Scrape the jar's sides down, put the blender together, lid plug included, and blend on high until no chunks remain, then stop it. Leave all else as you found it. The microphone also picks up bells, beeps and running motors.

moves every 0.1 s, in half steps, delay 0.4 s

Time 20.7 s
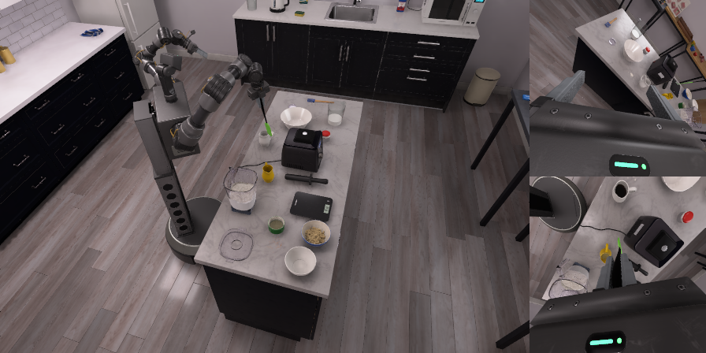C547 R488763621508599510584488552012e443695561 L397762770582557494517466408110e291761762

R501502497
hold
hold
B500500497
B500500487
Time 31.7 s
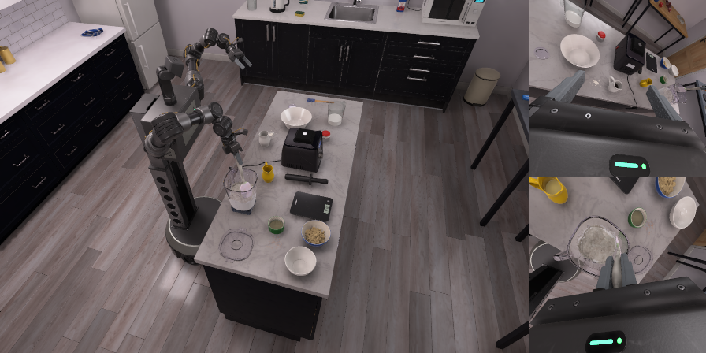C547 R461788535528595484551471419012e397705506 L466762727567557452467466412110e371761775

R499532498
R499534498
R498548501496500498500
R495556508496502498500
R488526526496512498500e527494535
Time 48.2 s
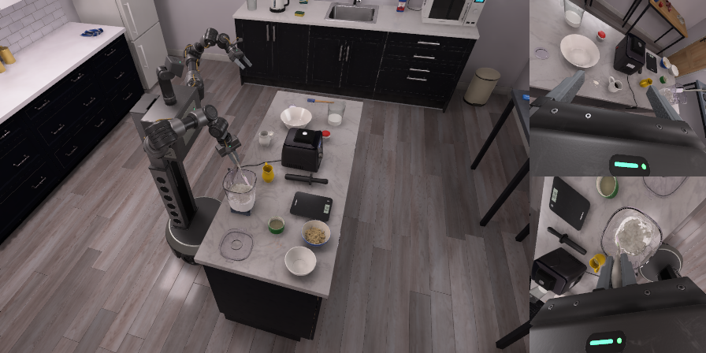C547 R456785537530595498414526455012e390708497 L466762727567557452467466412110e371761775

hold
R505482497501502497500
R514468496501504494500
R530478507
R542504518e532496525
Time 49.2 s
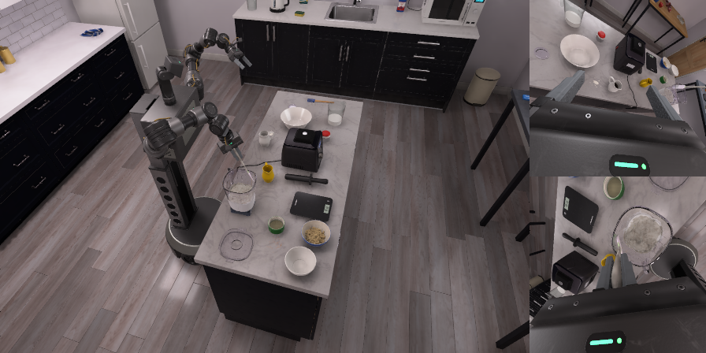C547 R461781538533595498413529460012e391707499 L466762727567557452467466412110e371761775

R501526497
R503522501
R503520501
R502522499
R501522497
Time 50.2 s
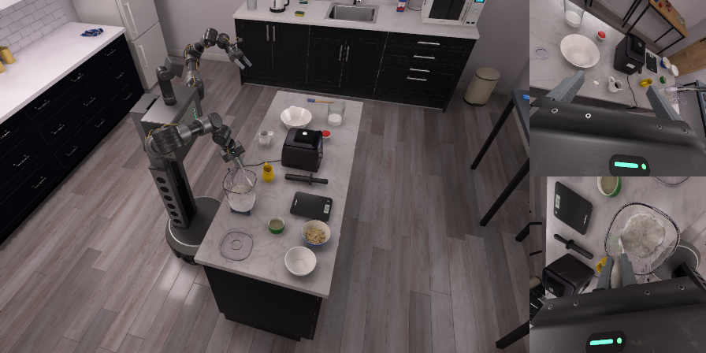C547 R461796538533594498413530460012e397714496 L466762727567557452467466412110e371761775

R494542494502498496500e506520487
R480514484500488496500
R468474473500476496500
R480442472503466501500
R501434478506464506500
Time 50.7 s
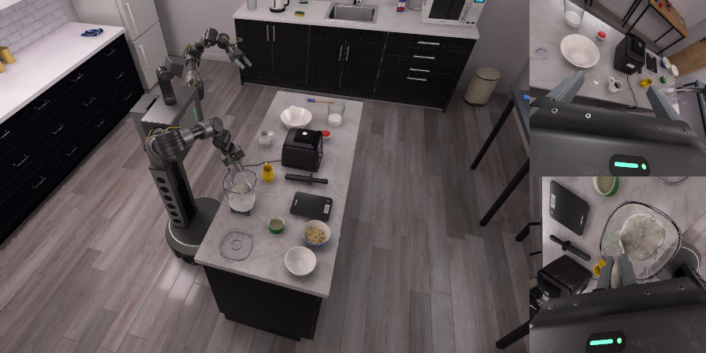C547 R460804538533594498414530459012e400717495 L466762727567557452467466412110e371761775

R516434488506464506500
R518438495503466505500
R517440501501466502500e485480510
R510446505499466498500
R507452507498468494500
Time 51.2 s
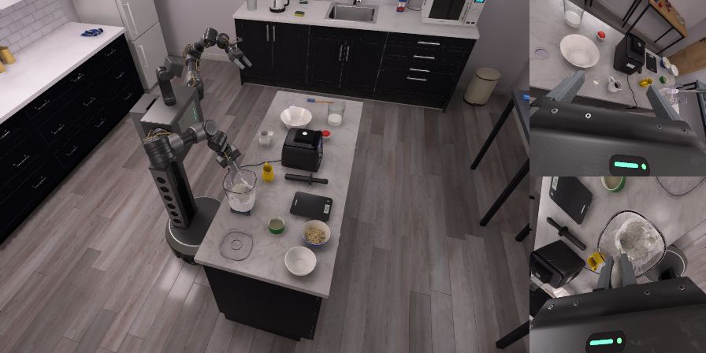C547 R458793532531594509426531440012e388718487 L465762727567557452467466412110e371761775

R506462510496470493500
R517484527497480495500
R524504542
R520512535
R508506516
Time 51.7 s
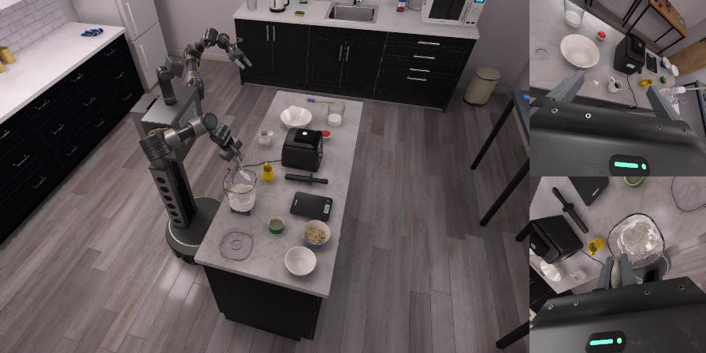C547 R460781533529594517444531423012e386714489 L466762727567557452467466412110e371761775

hold
hold
hold
R503516501506498498500
R504532502508498497500
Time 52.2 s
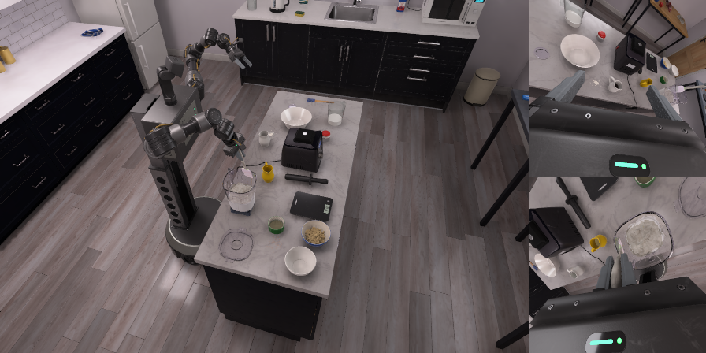C547 R463781539529595516449529419012e391712493 L466763727567557452467466412110e371761775

R501548502
R500552500e502528477
R500548500
R501536502
R501528502
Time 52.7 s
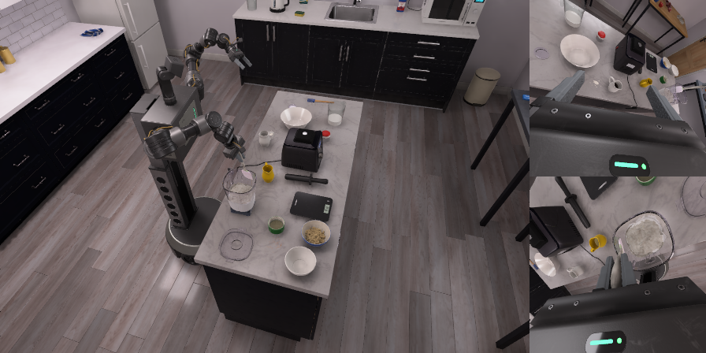C547 R463786539529594517450530419013e391715491 L466762727567557452467466412110e371761775

R501528502
R501528502
R501528502
R501530502
R501532502
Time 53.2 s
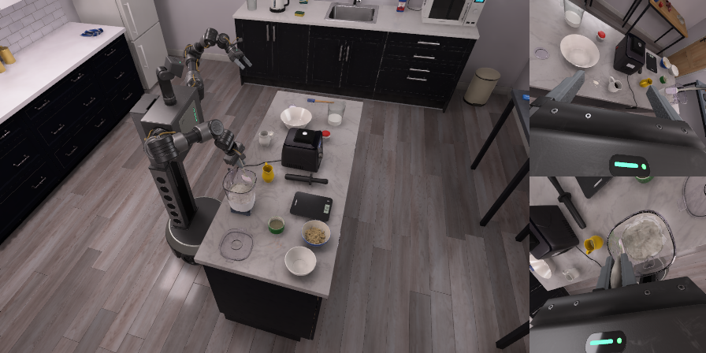C547 R463795538529594517450530419012e393719489 L466762727567557452467466412110e371761775

R501534502
R501536502
R500540500
R498536497505498497500
R490506480504492495500e472514475
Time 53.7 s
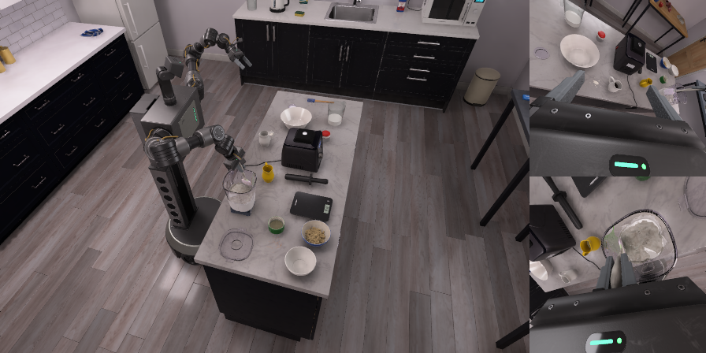C547 R462801537529594518450530419012e394722487 L466762727567557452467466412110e371761775

R482468464504486495500e448500474
R480422472504482500500e443476489
R481398493502480503500
R489394516499478503500
R495412527497480499500
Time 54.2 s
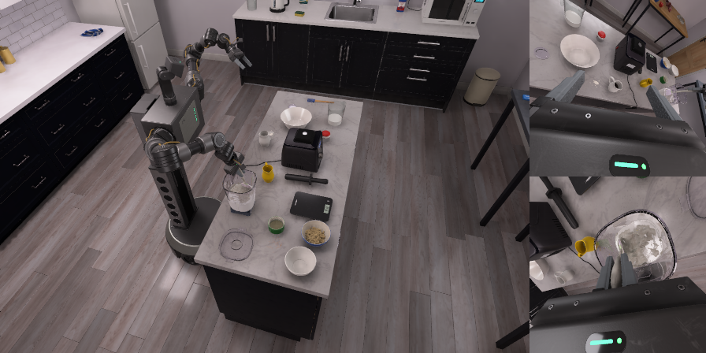C547 R461805534530593521455533417013e391726483 L467763727567557452467466412110e371761775

R507454541
R514496548500496500500
R510532534
R505546516e519516497
R502544506
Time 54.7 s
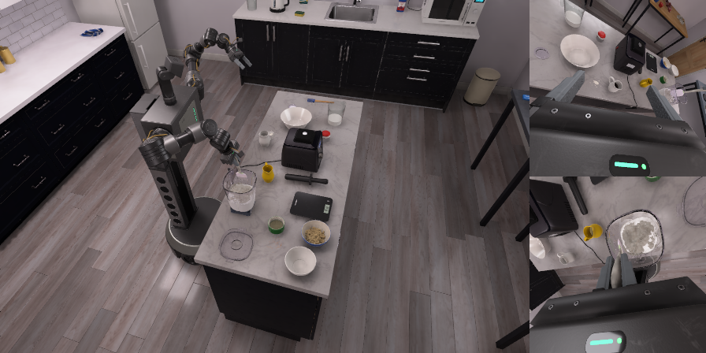C547 R458784537526593525468533411012e385717486 L466763727567557452467466412110e371761775

R500534504
R500528504
R500528504
R502528503
R502528503
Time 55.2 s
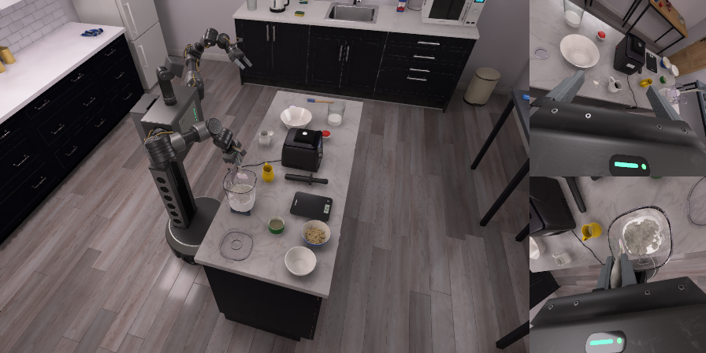C547 R459791540525594522468530410013e390718489 L466762727567557452467466412110e371761775

R501530502
R499540503
R503546501
R504540502
R501540502
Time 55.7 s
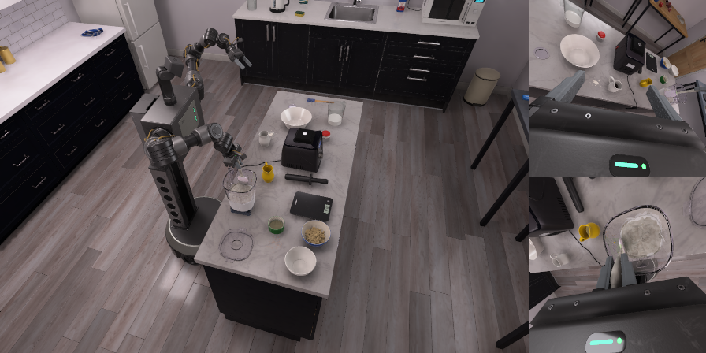C547 R459797540525594524468531411012e392722486 L466762727567557452467466412110e371761775

R496534498505498497500e497522483
R489504479505492497500
R483468461505486497500
R479424466502482499500
R478396488501480502500
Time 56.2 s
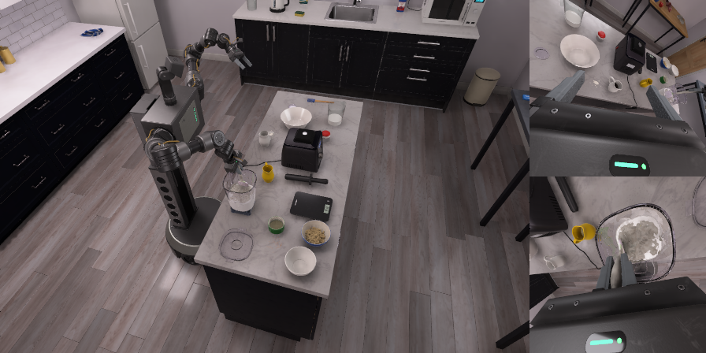C547 R459807539525594523468531410013e395726484 L466762727567557452467466412110e371761775

R485394510499478503500e476448525
R494410525499480503500e490450532
R502456541498488501500e509466530
R506496551
R504532536
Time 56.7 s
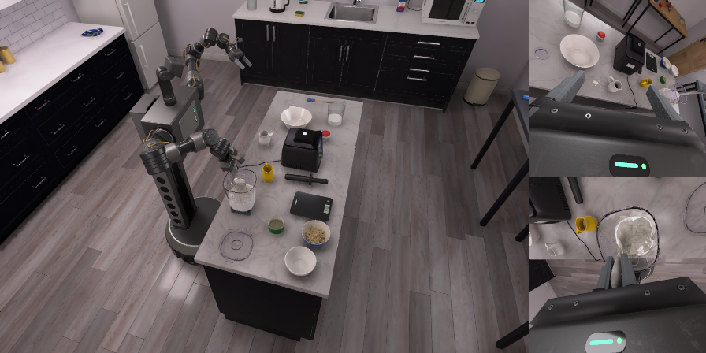C547 R455792534522593529480534408012e385724481 L466762726567557452467466412110e371761775

R503544512
R501544502
R501536502
R501528502
R501528502
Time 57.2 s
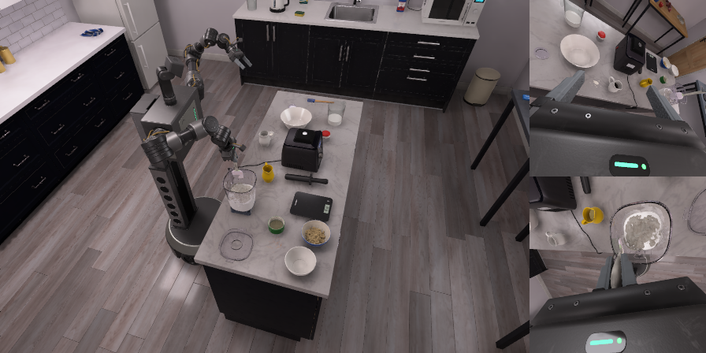C547 R455789542520594527487530406012e388718487 L466762727567557452467466412110e371761775

R501526502
R501526502
R501528502
R500532500
R500534500e505520490
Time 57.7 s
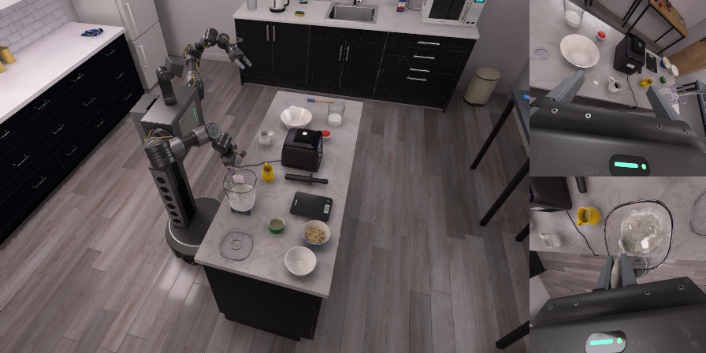C547 R455796541520594527487530406012e390722485 L466762727567557452467466412110e371761775

R500536500e505520490
R501538502e508522490
R501534497506498501500
R498506478506486498500
R497472457505476497500
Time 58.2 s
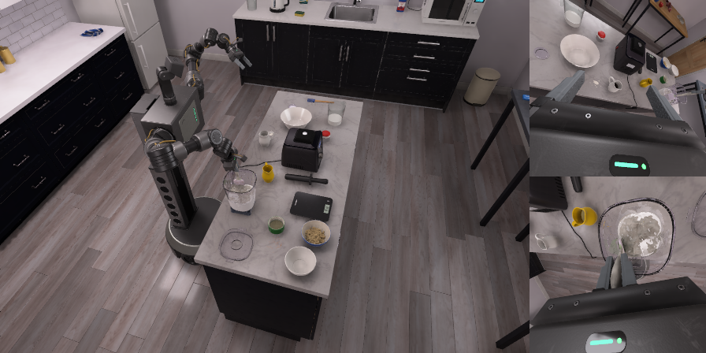C547 R455803540520594528487531406012e391725484 L466762727567557452467466412110e371761775

R502446461503468498500e479502489
R506438484500466504500e509484514
R514440503498466508500
R518442510497466507500
R517444513498466504500
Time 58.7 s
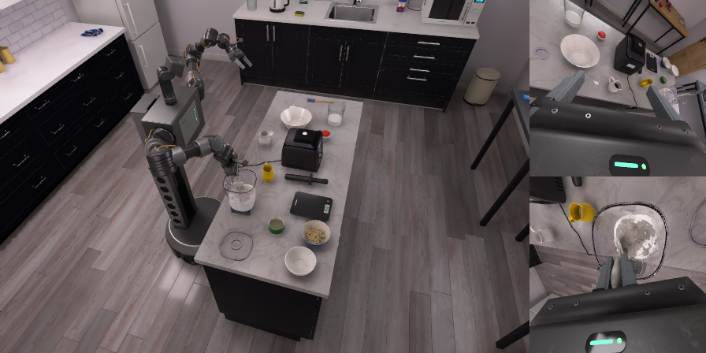C547 R455803535518593532498533406012e389728481 L466763727567557452467466412110e371761775

R510450512500466500500
R502456511501466497500
R498464508502468496500
R499478506502480496500
hold
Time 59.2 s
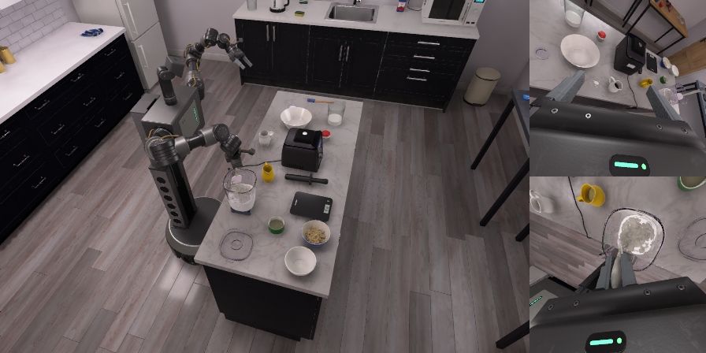C547 R459789535504594534524532408012e393721487 L466763727567557452467466412110e371761775

hold
hold
hold
hold
hold
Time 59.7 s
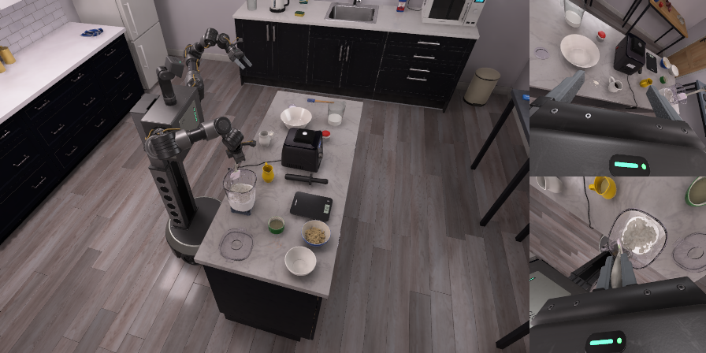C547 R459783537500593536540533415012e395717492 L466762727567557452467466412110e371761775

hold
hold
hold
R500500500490510499500
R499500503478520499500
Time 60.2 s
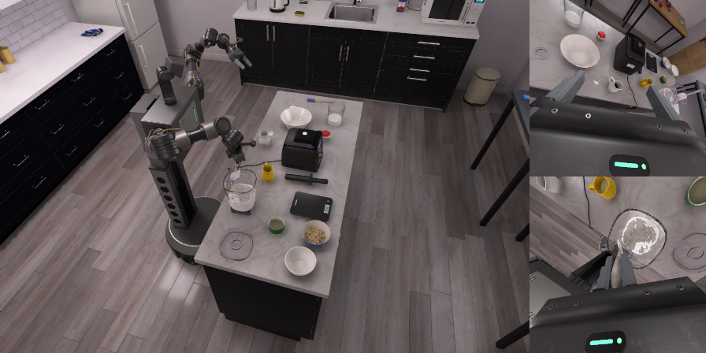C547 R458783537500593536540533415012e395717492 L466762727567557452467466412110e371761775

R499500506473528498500
R498500508472528497500
R499500506472530497500
R499500503473528498500e509466544
R498500501473528498500
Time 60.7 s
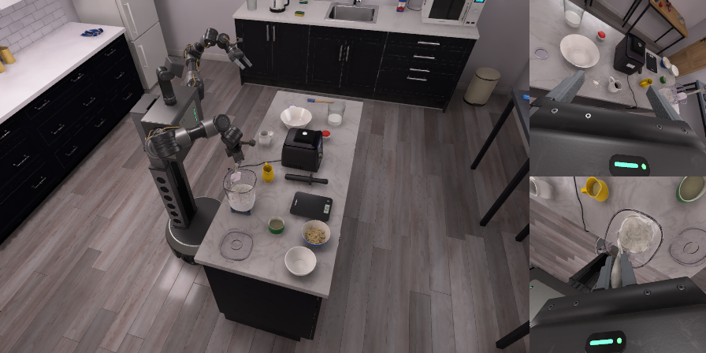C547 R459783537503596528533525409012e395715494 L466762727567557452467466412110e371761775

R498500504473528498500
R496498505470530498500
R498498504471528499500
R498500504473528498500
R498500504473528498500e519470571
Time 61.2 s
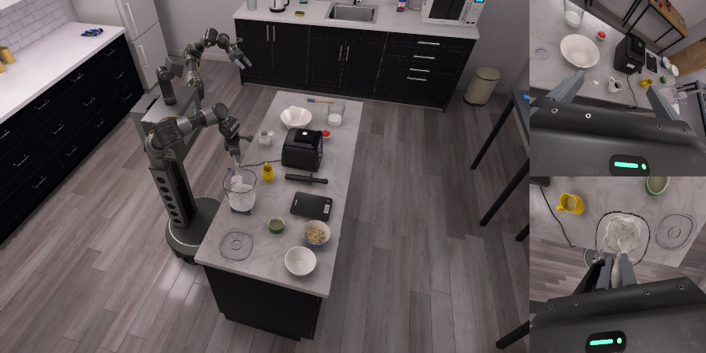C547 R458784538510600500507500400012e398706505 L466762727567557452467466412110e371761775

R495498503472528497500e515466583
R493498497473526498500
R487506475483518499500
R482516452
R486534455e496512467
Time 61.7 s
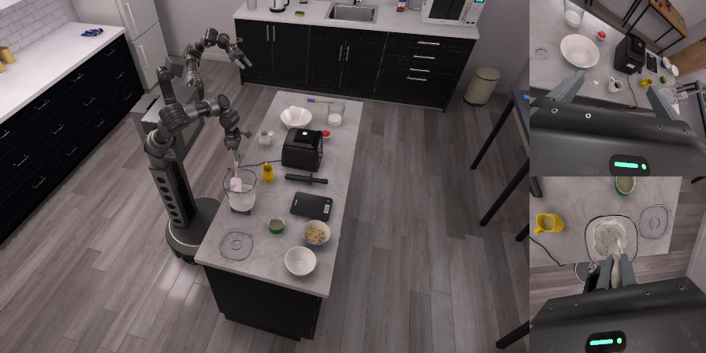C547 R458783539508596475483476404012e403699521 L466762727567557452467466412110e371761775

R493546478
R497546495
R498536501
R498528501
R497528499495500503500
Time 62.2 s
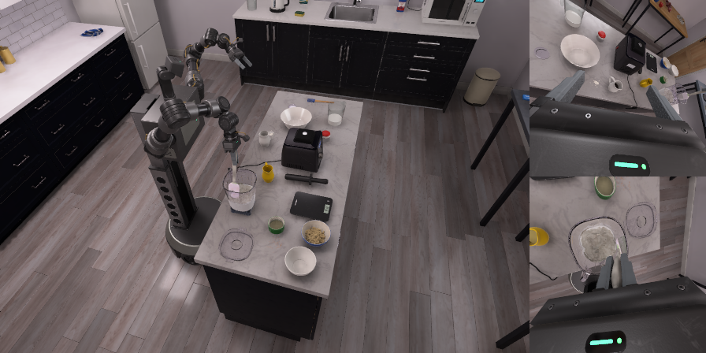C547 R455789533508595469475472407012e403700520 L466762727567557452467466412110e371761775

R498528497
R498528497
R498530497
R499534498
R499536498
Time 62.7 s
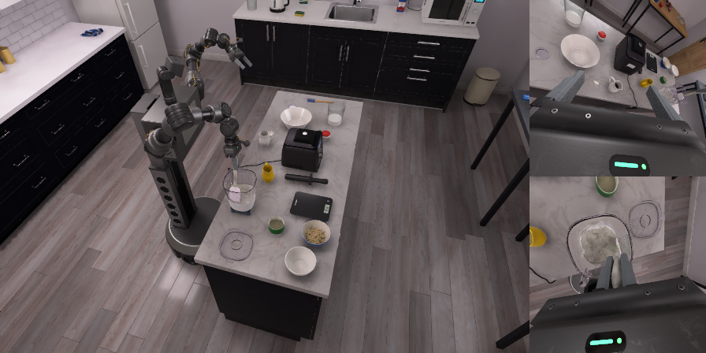C547 R455796534508594468475471408012e407704519 L466763727567557452467466412110e371761775

R499538498
R497540499
R498536504
R506506525e521498537
R513474544498500504500
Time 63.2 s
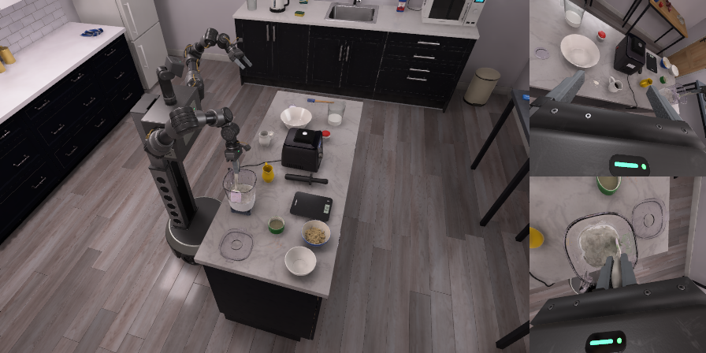C547 R456803534508594468475471408012e412708518 L466763727567557452467466412110e371761775

R510454539512496500500e483484499
R501454516527492495500
R494458490536490494500
R492462479538490493500
R493462481538490493500
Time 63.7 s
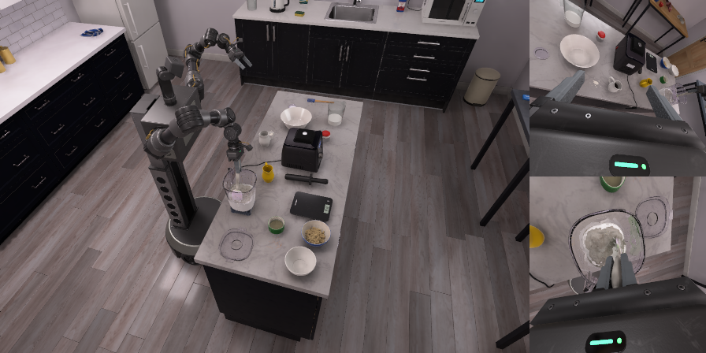C547 R458803541507595469476471407012e414707523 L466763727567557452467466412110e371761775

R494460490536490494500
R496456493536490494500
R495456492536490494500
R493458488536490494500
R492462491535490495500
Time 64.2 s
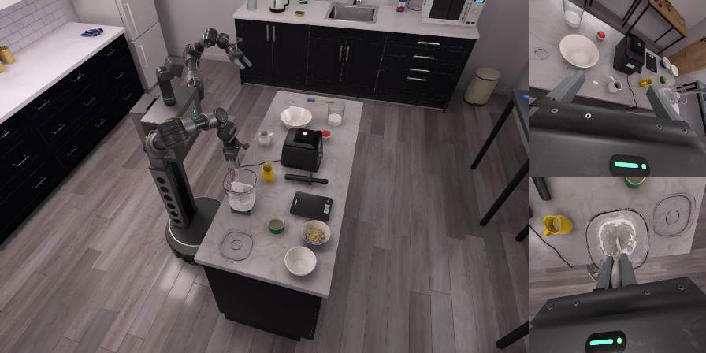C547 R456794538514599497482499402012e401709504 L466762726567557452467466412110e371761775

R496482519524494497500
R500506549
R502532548e523504507
R503544524
R500542504
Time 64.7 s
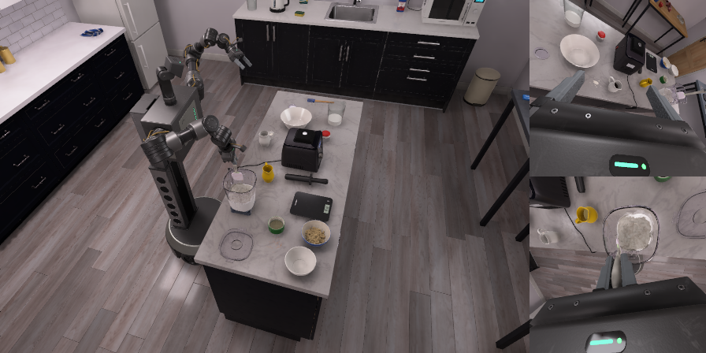C547 R454784537518594528491530405012e386718486 L466762726567557452467466412110e371761775

R498536497
R500530496
R499528498
R501526502
R500526504
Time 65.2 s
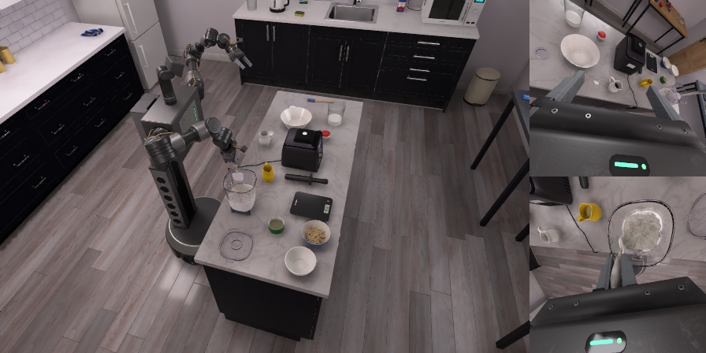C547 R455792542518595527492529405012e390720487 L466762727567557452467466412110e371761775

R501530502
R500532500
R499534498
R499536498
R500540500
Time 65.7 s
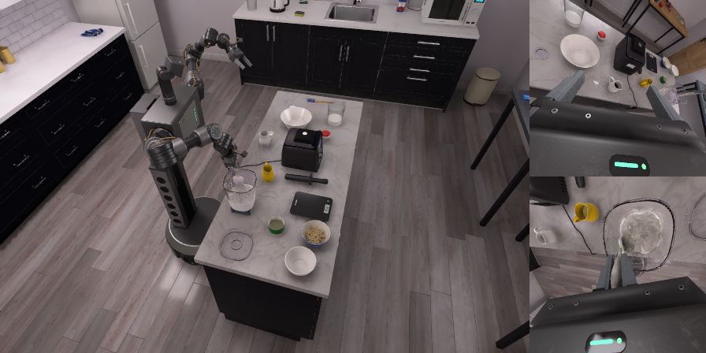C547 R455798542518595527492529405012e392723485 L466762727567557452467466412110e371761775

R500534496506498501500e504520491
R499506477504488500500
R501470457503476498500
R507446462501470502500
R513438483499468506500
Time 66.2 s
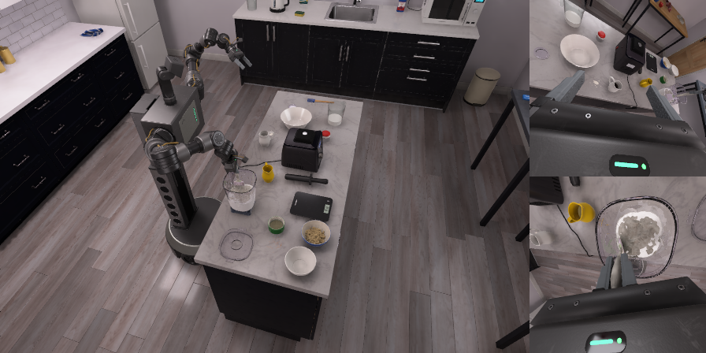C547 R455807540518595527492529405013e394728483 L466762727567557452467466412110e371761775

R518438503498466508500
R521442511497466507500
R516446514498468504500
R509450514498468501500
R500456512502468499500
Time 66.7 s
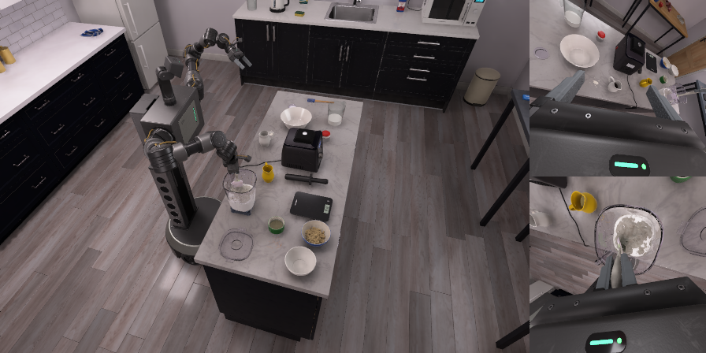C547 R457796534508594532514531406012e393723486 L466762727567557453467466412110e371761775

R496464512502470496500e501472528
R498478508502480496500e496482517
hold
hold
hold
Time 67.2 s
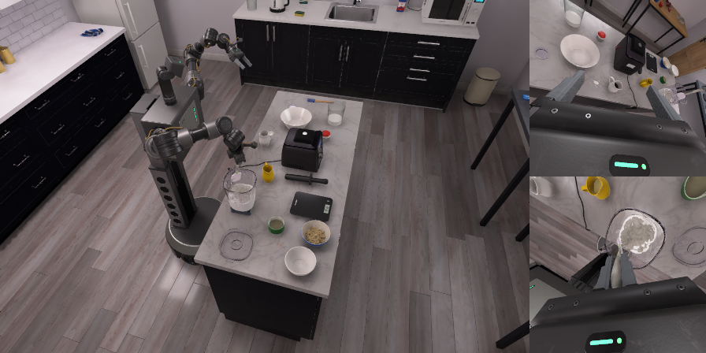C547 R459784538499595533539531413012e397715495 L466762727567557452467466412110e371761775

hold
R498500501
R499500503500498500500
R501500502500490500500
R504500502502480499500
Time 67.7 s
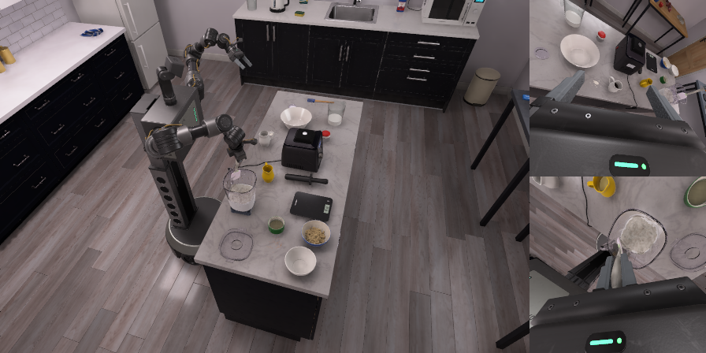C547 R459783538498594533543530415012e396714496 L466762727567557452467466412110e371761775

R504500502503474498500e519506507
R502502506503476498500
R487508520502484499500
R474516533
R475532528
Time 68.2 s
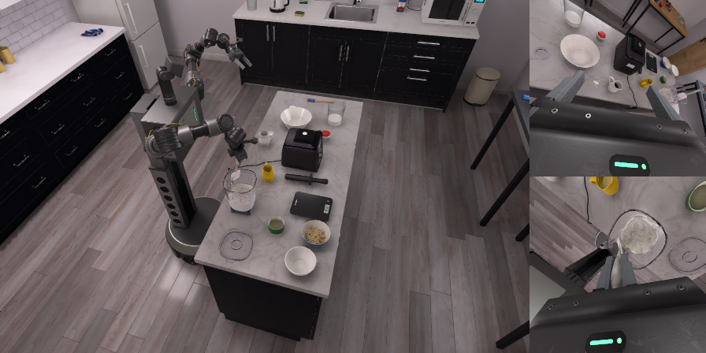C547 R459783539496594533550531419012e397713497 L466762727567557452467466412110e371761775

R488544510
R497542499
R502534496
R502528499
R500526500
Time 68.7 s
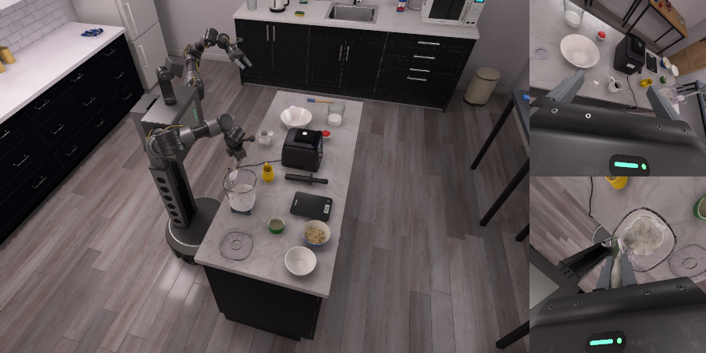C547 R456789543495595532558529424012e399717495 L466762727567557452467466412110e371761775

R498526501
R500526500
R502528499
R502530499
R502534499
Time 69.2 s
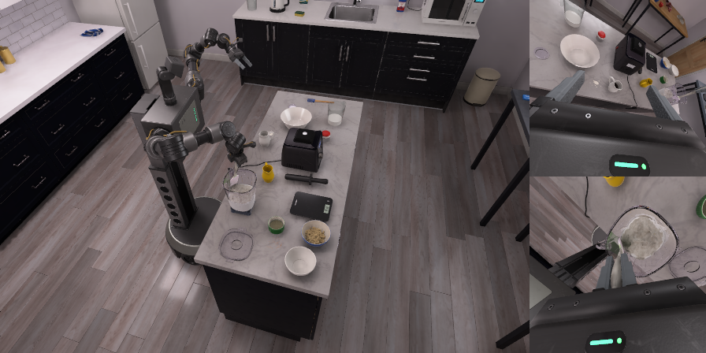C547 R456796543494594532558530424012e401721493 L466762727567557452467466412110e371761775

R502536499
R502538499
R504532495503498501500
R518504484504488500500
R532468473504476500500
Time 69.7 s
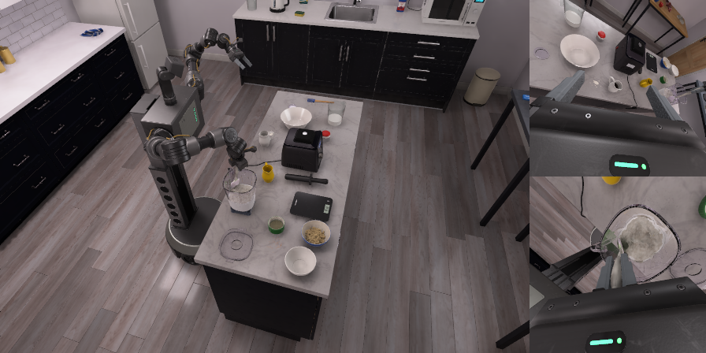C547 R457804542494594532558530424012e404725491 L466762727567557452467466412110e371761775

R530436484499468503500e527464549
R517424508493464504500
R503420519493464504500
R495424515497464502500
R488434507502466499500
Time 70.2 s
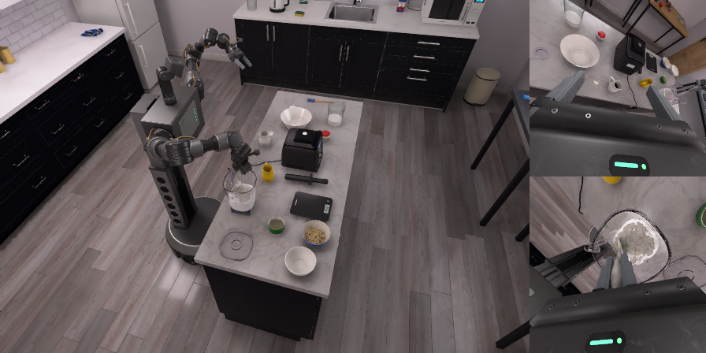C547 R462802538489594533567532433012e407724495 L466762727567557452467466412110e371761775

R482450505505468497500
R466478510505480497500
R454506517
R464532514501498502500
R486544504
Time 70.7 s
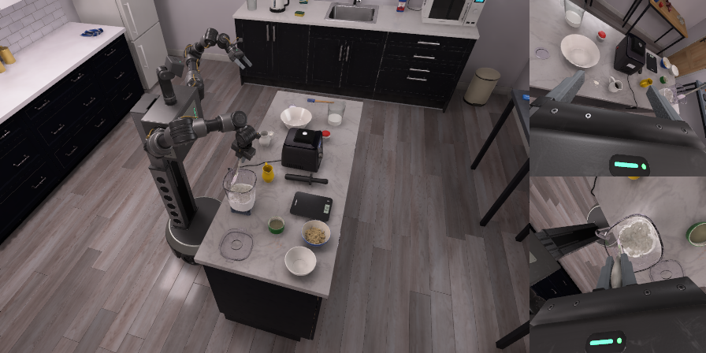C547 R461785541480594527584531455012e409711510 L466763727567557452467466412110e371761775

R498544501
R500536500
R500528500
R498526501
R498526501
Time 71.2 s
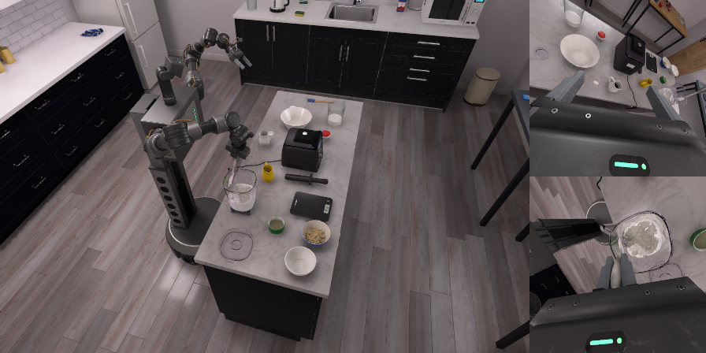C547 R455791543481594526586529458012e406714503 L466762727567557452467466412110e371761775

R498528501
R499530498
R499532498
R499534498
R500536500
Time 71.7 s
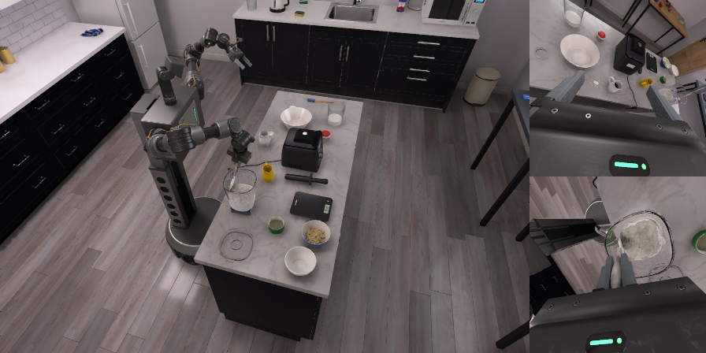C547 R455796543481594526586529458012e408717501 L466762727567557452467466412110e371761775

R500540500
R505536497
R521506489502496503500
R538466481502490503500e524490534
R528422477500486500500
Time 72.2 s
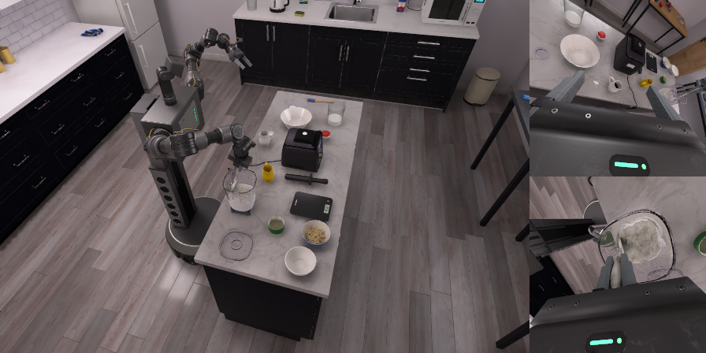C547 R456805542481594526586529458012e411723499 L466762727567557452467466412110e371761775

R506398480498486501500
R485392484497486499500
R473412491500488500500
R460454500
R453498508
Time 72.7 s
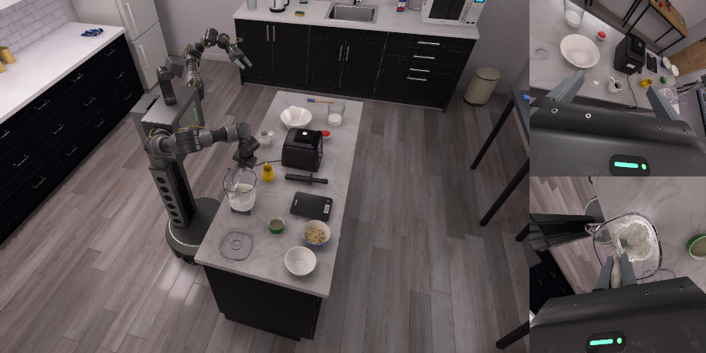C547 R461795538477594526588531465012e413718507 L467763727567557452467466412110e371761775

R465532505
R487546501
R496546500
R499536503
R498528504
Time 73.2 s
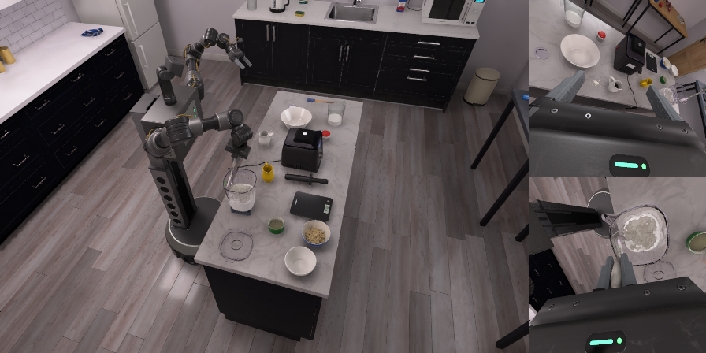C547 R453786538477594524591529470012e405712505 L466762727567557452467466412110e371761775

R498526501
R497528499
R497530499
R498530501
R498532501
